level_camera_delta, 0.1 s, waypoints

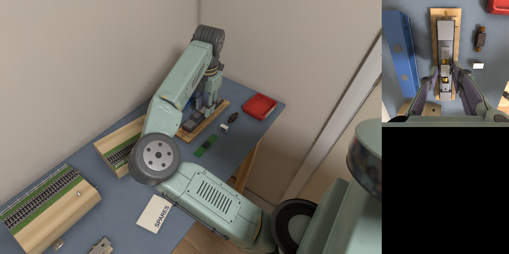R 51 578 621, 0 100 0, 79 0 -62, 34. Base. Camera 636, 1 74 67, 100 -1 0

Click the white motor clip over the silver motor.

R501483500500500500500 B500499500
